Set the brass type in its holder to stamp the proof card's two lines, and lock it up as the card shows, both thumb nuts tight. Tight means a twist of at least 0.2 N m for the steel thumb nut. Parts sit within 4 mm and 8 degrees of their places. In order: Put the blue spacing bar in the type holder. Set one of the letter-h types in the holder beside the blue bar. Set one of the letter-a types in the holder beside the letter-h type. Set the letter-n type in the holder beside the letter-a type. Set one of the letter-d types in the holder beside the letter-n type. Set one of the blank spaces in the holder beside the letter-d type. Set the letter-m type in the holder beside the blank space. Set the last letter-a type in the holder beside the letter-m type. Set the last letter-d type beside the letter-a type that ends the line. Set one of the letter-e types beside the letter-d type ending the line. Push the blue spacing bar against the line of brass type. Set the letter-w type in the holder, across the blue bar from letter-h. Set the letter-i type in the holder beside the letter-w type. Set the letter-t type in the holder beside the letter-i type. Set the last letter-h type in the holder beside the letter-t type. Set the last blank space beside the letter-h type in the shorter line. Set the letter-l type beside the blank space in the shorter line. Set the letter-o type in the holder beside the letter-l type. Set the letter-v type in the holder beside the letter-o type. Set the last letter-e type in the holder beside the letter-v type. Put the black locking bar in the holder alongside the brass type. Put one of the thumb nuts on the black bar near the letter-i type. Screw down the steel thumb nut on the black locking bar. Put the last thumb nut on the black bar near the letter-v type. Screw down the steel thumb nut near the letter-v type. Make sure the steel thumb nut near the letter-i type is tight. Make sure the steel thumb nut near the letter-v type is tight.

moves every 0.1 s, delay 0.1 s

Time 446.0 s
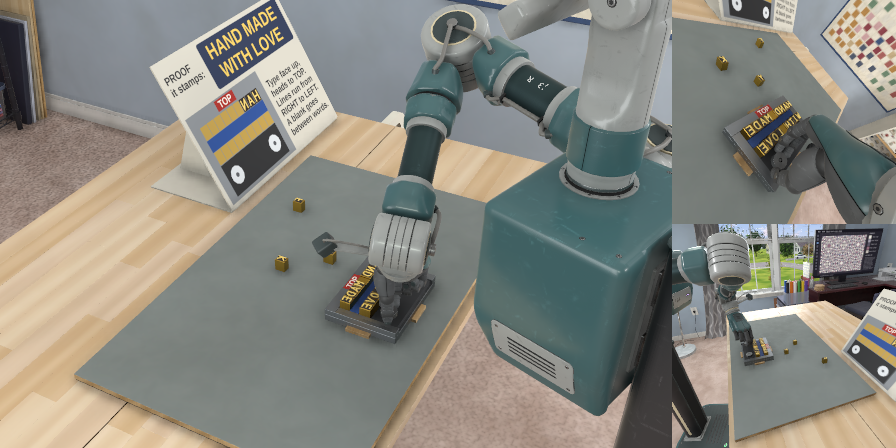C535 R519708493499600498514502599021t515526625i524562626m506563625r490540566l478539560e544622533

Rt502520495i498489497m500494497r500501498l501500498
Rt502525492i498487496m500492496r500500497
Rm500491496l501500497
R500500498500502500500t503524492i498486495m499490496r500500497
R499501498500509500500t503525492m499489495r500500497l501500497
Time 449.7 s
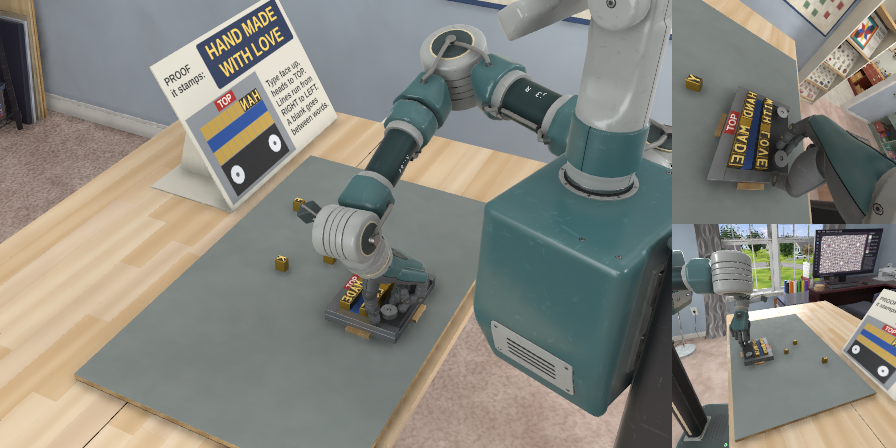C535 R519709492497600499575503566035t513519625i524568626m506570625r490541564l479539559e545630534

R500499499500497500500t503506500
R500499498500480500500r500499501
R500499498501462500500e496486496
R500499498501452500500
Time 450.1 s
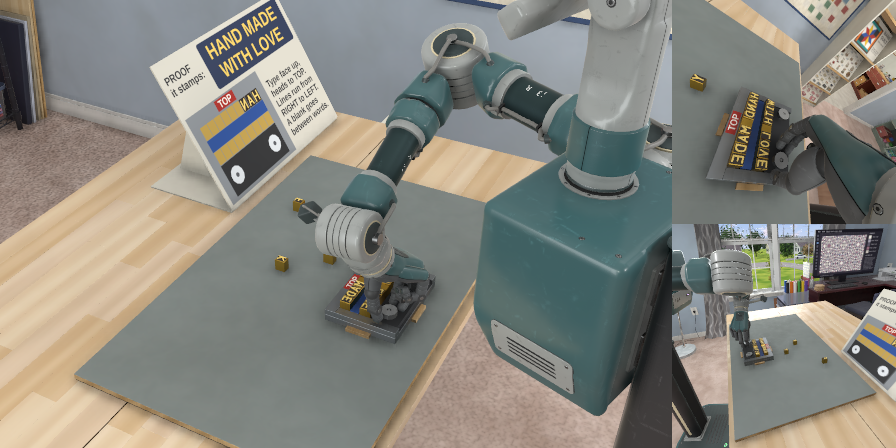C535 R519709493497600498568503573029t514524625i524569626m506569626r490541566l479539559e545629534

R500499498501453499500
R501499498500469499500
hold
hold
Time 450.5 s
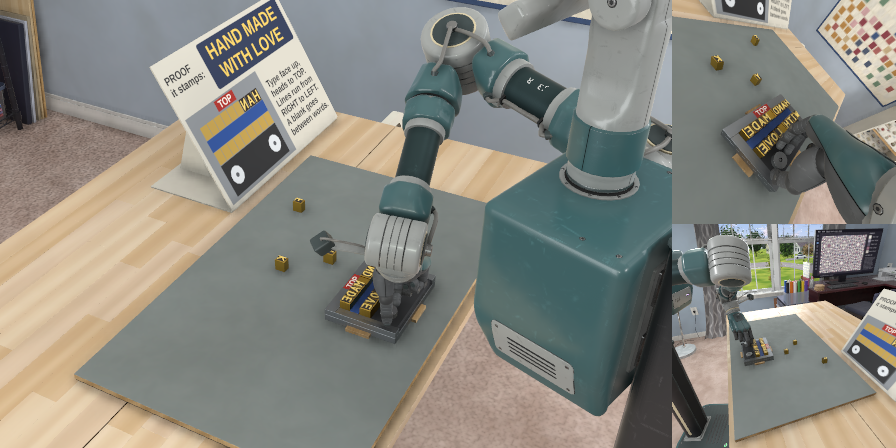C535 R519708492499600498515502599029t515525625i524569626m506569626r490540566l479539559e544623534

hold
R499492498501500500500
R500484499
R500479499
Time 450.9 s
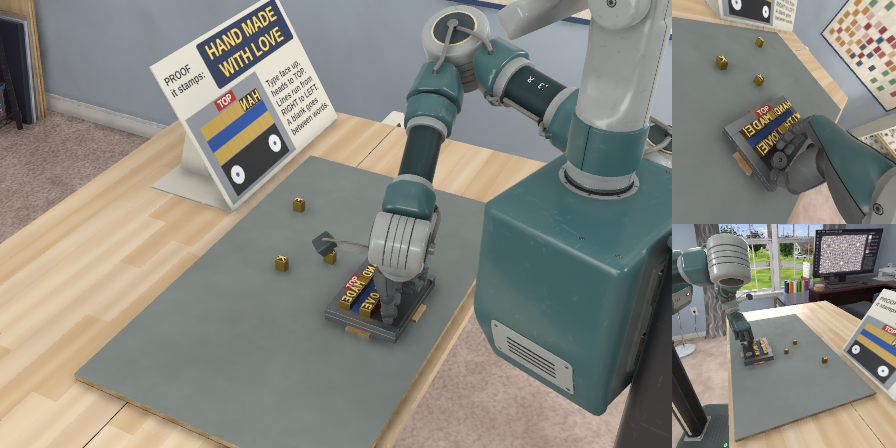C535 R519708492499600497514503599029t515525625i524569626m506569626r490540566l479539559e545622534

R501478499t500499500i500502500m500502500
R500474498t500493500i500508500m500507500
R500469498t500487500i500513500m500513500
R502466498501500500500t500483500i500516500m500516500
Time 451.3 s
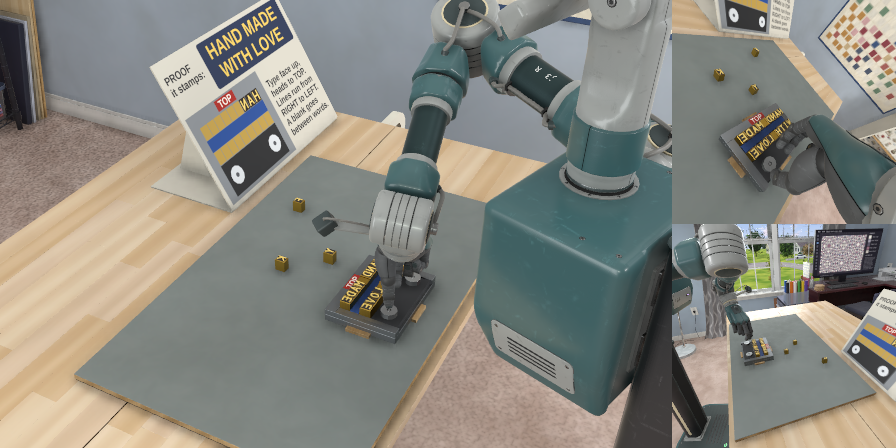C535 R519698492499600498514502599033t515523625i524571626m506571626r490540566l479539559e547616534

R505466499t500482500i500517500m500518500e512467496
R511470501501500499500t500482500i500518500m500518500e515457492
R516476502501500499500t501482498i500517499m500518499e518455490
R518486502501500499500t501486498i499513499m500514500e516471495
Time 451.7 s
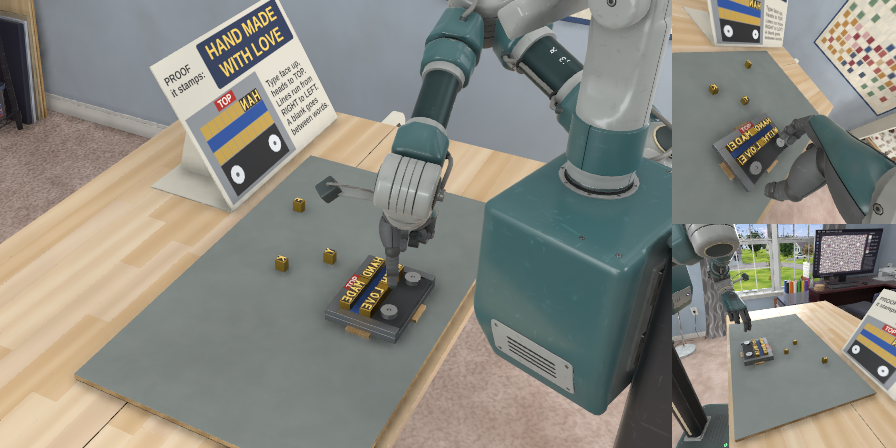C535 R521686493499600499514501599069t515505625i524589626m506589626r490540566l479539559e552602533

R516495502i500508498e512488500
R509500501t500496499
hold
Ri500503499
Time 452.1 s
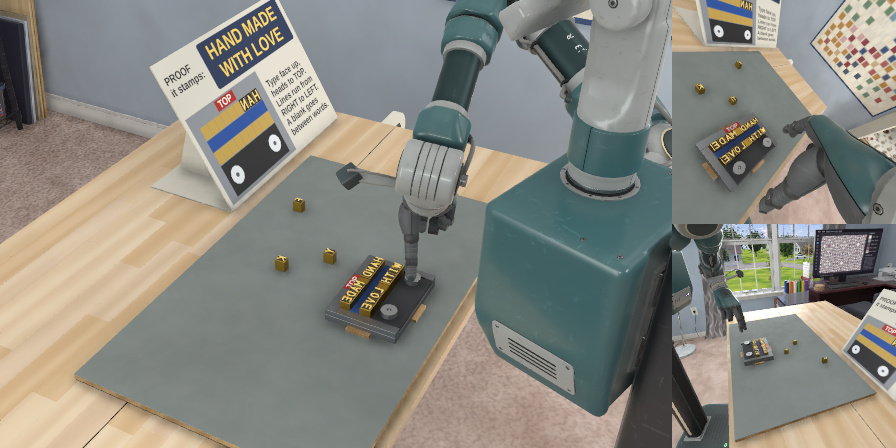C535 R528682494500600500514500599096t515488623i524603625m506606626r490540566l479539559e557595532

hold
hold
hold
hold
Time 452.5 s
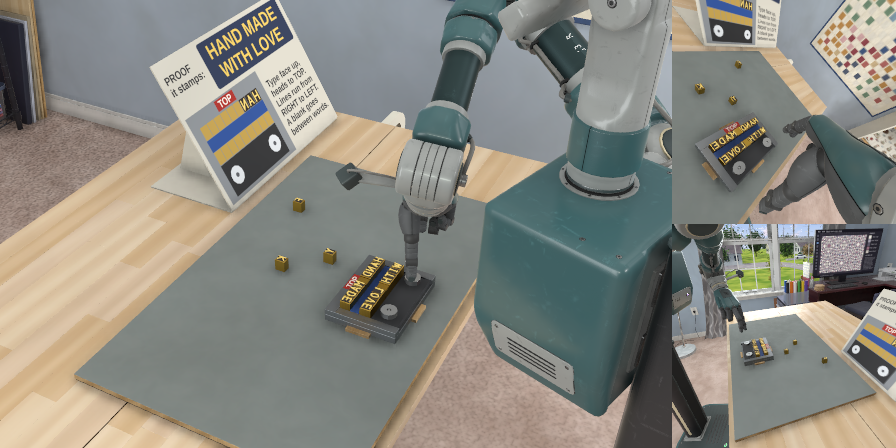C535 R528682494500600500514500599096t515488623i524604625m506606626r490540566l479539559e557595531

hold
hold
hold
hold
